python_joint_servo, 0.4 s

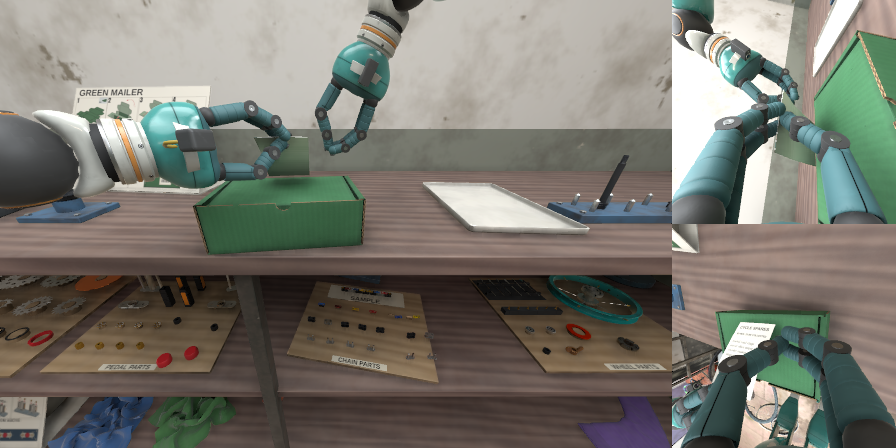R joints 103 37 -72 62 -75 69 -51, 623 8 142, 12 43 -90, 14 -90 -41, 0, tips 0 -3 145, 12 5 146, -12 5 146. L joints 43 62 -42 119 -25 -9 95, 536 83 153, 68 -74 1, -8 -8 -99, 0, tips 0 4 145, 12 -6 146, -12 -7 146. Torso joints 455. Base. Head 0 25. Camera 198 0 182, 91 0 -42, 0 -100 0
right.servo_j([1.802, 0.645, -1.260, 1.089, -1.316, 1.209, -0.896])
right.gripper.move(0.000)
right.move_thumb(0.000, -0.003, 0.145)
right.move_index(0.012, 0.005, 0.146)
right.move_middle(-0.012, 0.005, 0.146)
left.servo_j([0.747, 1.073, -0.732, 2.073, -0.442, -0.165, 1.650])
left.gripper.move(0.000)
left.move_thumb(0.000, 0.004, 0.145)
left.move_index(0.012, -0.006, 0.146)
left.move_middle(-0.012, -0.007, 0.146)
torso.move(0.455)
base.move(0.000, 0.000, 0.000)
head.move(0.001, 0.438)

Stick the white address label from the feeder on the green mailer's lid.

right.servo_j([1.802, 0.453, -1.208, 0.771, -1.184, 1.332, -1.041])
right.move_thumb(0.000, -0.001, 0.144)
right.move_index(0.012, 0.004, 0.145)
right.move_middle(-0.012, 0.004, 0.146)
left.servo_j([0.856, 1.169, -0.886, 2.109, -0.236, -0.220, 1.730])
left.move_thumb(0.000, -0.005, 0.140)
left.move_index(0.012, 0.000, 0.143)
left.move_middle(-0.012, 0.000, 0.143)
